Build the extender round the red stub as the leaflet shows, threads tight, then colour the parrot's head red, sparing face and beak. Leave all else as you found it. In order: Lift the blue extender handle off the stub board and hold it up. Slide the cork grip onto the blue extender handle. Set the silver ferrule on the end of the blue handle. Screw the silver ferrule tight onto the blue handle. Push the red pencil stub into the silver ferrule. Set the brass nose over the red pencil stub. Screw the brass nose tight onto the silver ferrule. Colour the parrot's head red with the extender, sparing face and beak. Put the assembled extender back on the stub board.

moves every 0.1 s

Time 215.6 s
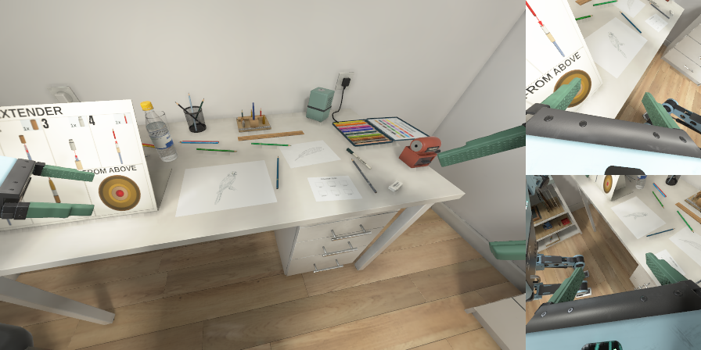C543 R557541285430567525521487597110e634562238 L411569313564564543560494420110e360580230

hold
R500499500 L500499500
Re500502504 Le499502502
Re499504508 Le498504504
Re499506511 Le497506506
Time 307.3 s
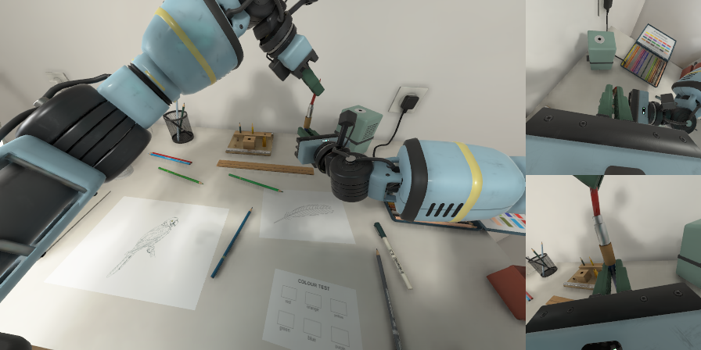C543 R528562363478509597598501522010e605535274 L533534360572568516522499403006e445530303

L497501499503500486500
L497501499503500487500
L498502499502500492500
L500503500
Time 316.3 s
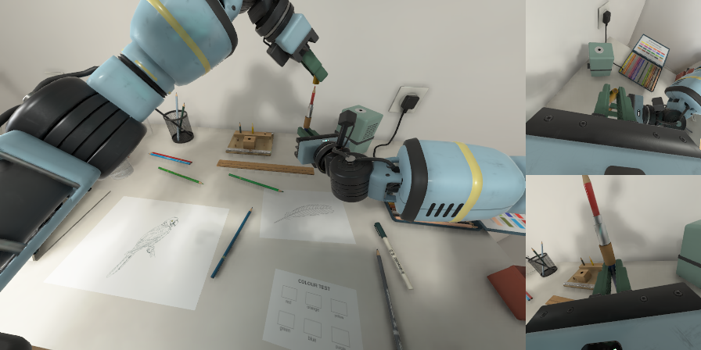C543 R528562363478509597598500522010e605535274 L533527359574565517522500402014e444528302

L499508500
L500509500
L500512499
L500514500
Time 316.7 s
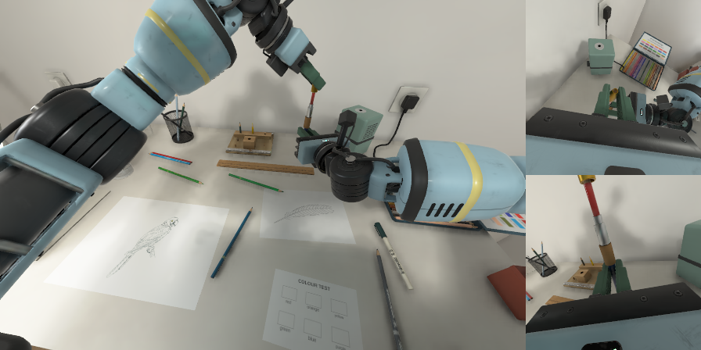C543 R528562363478509597598500522010e605535274 L532531359574565517522500402014e443532303

L500514500
L500513500
L500512500
L500507500
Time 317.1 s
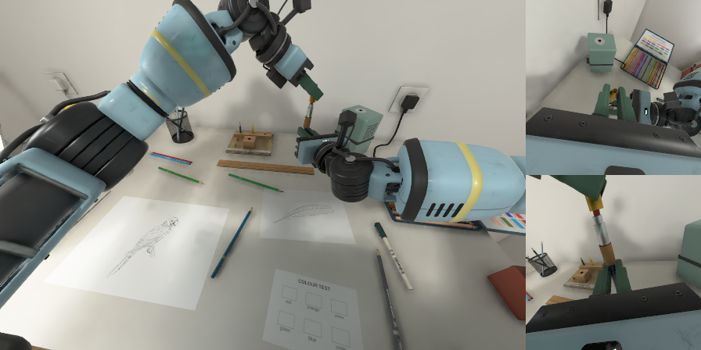C543 R528562363478509597598500522010e605535274 L533536359574565517522500402014e441536304

hold
hold
hold
hold
hold
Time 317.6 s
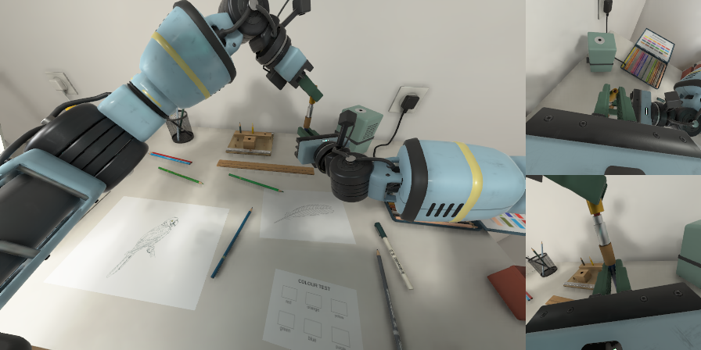C543 R528562363478509597598500522010e605535274 L533537359574565517522500402014e441536304

hold
L501501500499500506500
L502502500498500512500
L502503500498500509500
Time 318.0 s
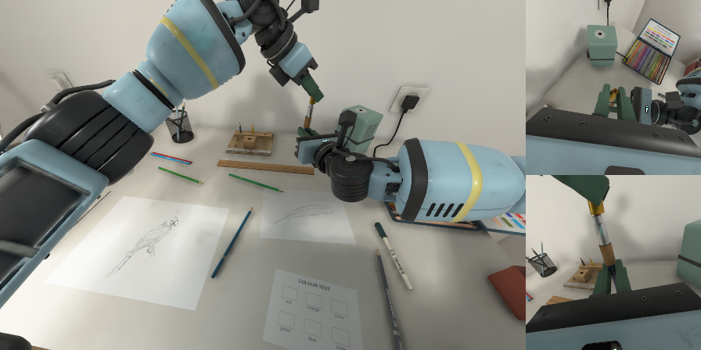C543 R528562363478509597598501522010e605535274 L533537359567573515522500402014e445532303

L500504500
hold
L498502500
hold
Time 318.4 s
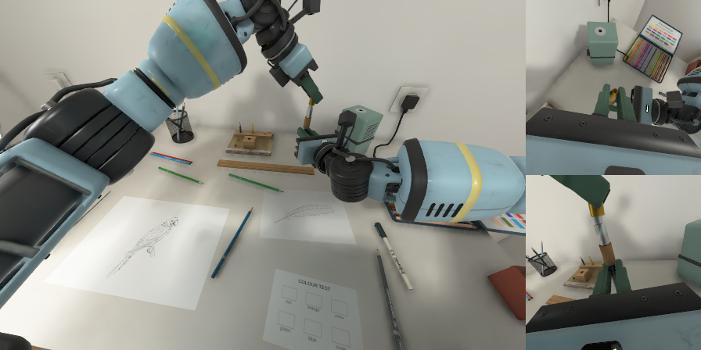C543 R528562363478509597597500522010e605535274 L533538359567573515522500402014e446531303

L499502500
L498502500
hold
L498501500
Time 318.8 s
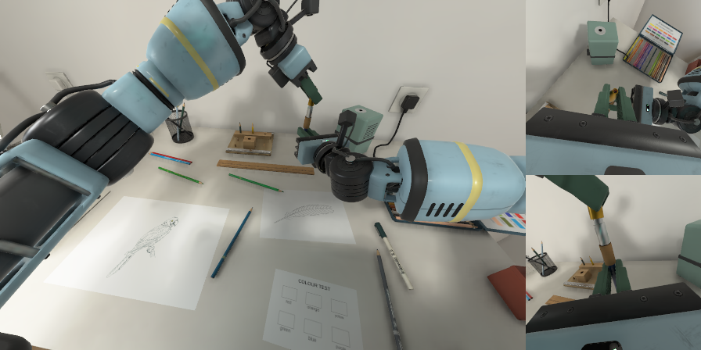C543 R528562363478509597597500522010e605534274 L532538359567573515522500402014e445532303

L498500500500500500500
L499500500501500494500
L499500500503500489500
L499501500502500491500
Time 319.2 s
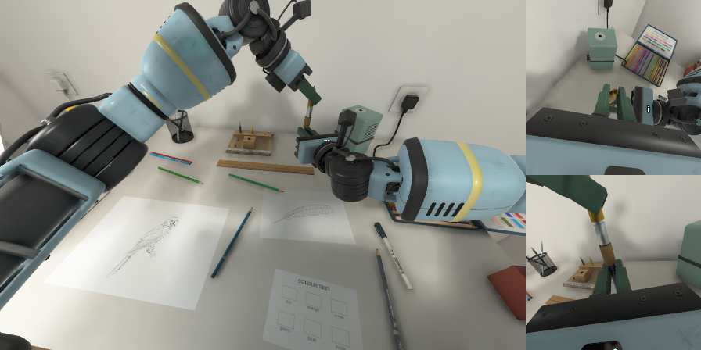C543 R528562363478509597597500522010e605534274 L532539359574565517522501402014e441536304

L500500500
L502501500
hold
hold
L500501500
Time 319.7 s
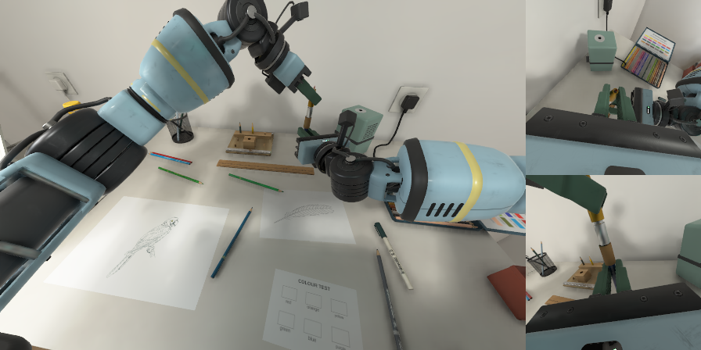C543 R528562363478509597598500522010e605534274 L532539359575564517522500402014e440538304

hold
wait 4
L500501500500500500510
L500501500500500500508
hold
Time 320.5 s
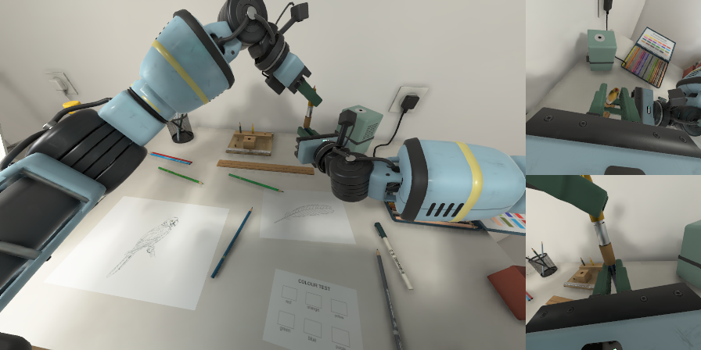C543 R528562363478509597598500522010e605534274 L532539359575564517522500402022e439538304

hold
R500501500501500496500 L497500499500500501500
R500501500503500489500 L491500499500500503500
R500500500504500482500 L485501498499500505500
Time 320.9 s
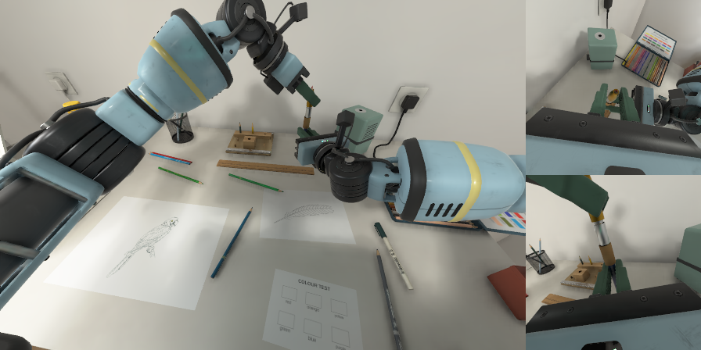C543 R528562363478508597597492522010e604533275 L530539359573566517522501402022e438538304

R500500500505500476500 L481503496499500506500
R500500500506500474500 L480507495499500506500
R500500500506501474500e486480504 L480510495498499506500
R501500500505501475500 L481511496498500506500
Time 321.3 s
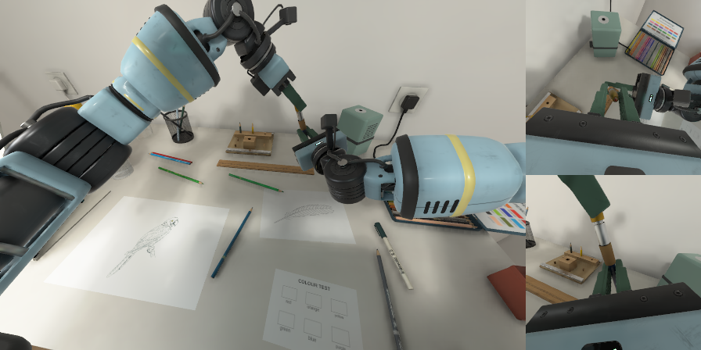C543 R528562363482507598587455520010e600526276 L522542357567572516523501403022e433538304

R500500500504500479500 L483511496498500505500
R500501500503500486500 L489509497491491502500
R500500500502500494500 L496504499479475497500
L499500500471464493500
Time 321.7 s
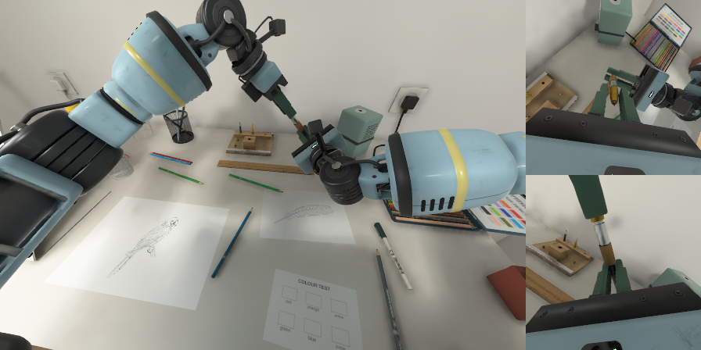C543 R528562363483506598575436517010e597522277 L517546356563576515539486409022e429538304

L500500500468461492500
L500500500467460492500
L500500500467460492500
L500500500468461492500
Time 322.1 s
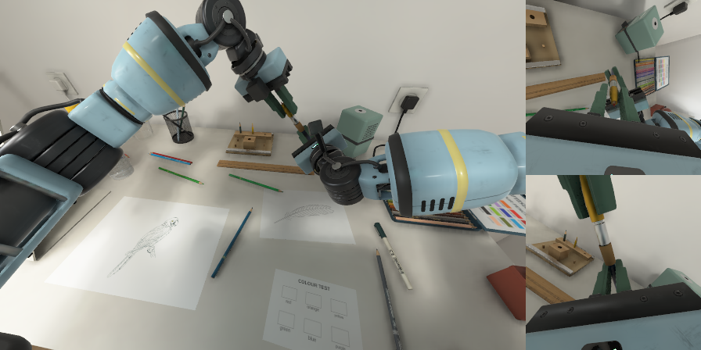C543 R528562363483506598575436517010e597522277 L517546356563576515575445462022e429539304

L500500500468460492500
L500500500468460492500
L500500500468460492500
L500500500467461492500
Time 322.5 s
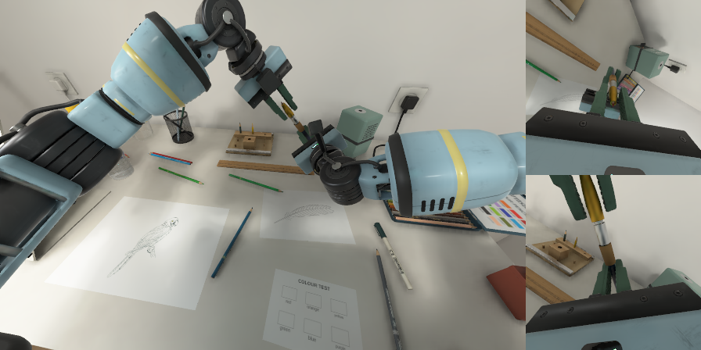C543 R528562363483506598575436517010e597522277 L517546356563576515567437538022e429539304

L500500500467461492500
L500500500468460492500
L500500500468461493500
L500500500468461492500
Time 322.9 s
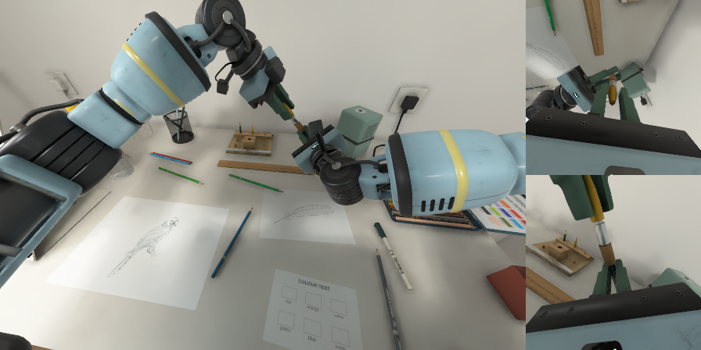C543 R528562363483506598575436517010e597522277 L517546356563576515521465591022e429539304

L501500500468460492500
L500500500475469494500
L500500500487485497500
hold
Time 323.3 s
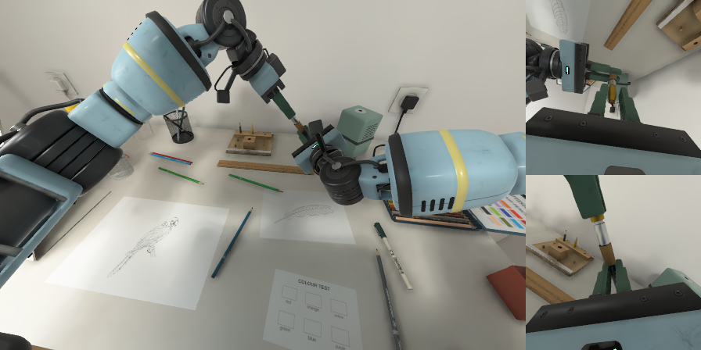C543 R528562363483506598575436517010e597522277 L517546356563576515477499597022e429539304

hold
hold
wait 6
L502501500
L503501500500500501500
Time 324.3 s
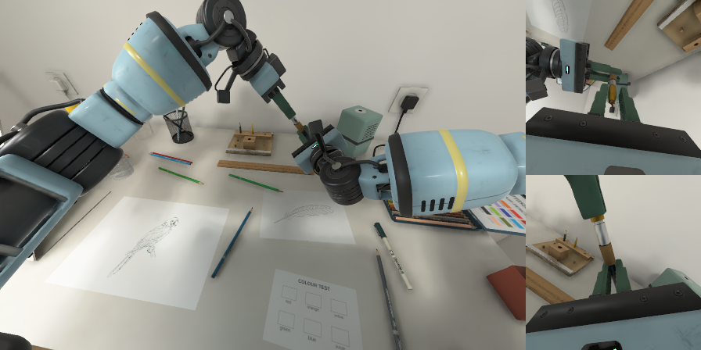C543 R528562363483506598575436517010e597522277 L517546356563576515477500597022e430539304

hold
L501500500
hold
hold
L500500499500500500478
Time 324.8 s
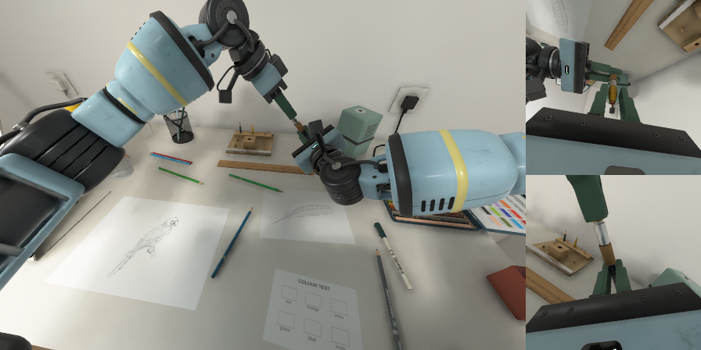C543 R528562363483506598575436517010e597522277 L518546356562577515477499597022e430538304

hold
L500500500
hold
L500500500508510502500
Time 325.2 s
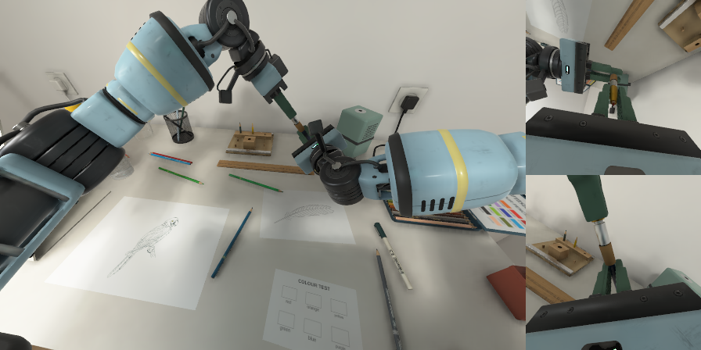C543 R528562363483507598575436517010e597522277 L518546356562577515477499597014e430538304

L501500500523528506500
L501501500532540508500
L500501501535543509500
L500501501535544509500
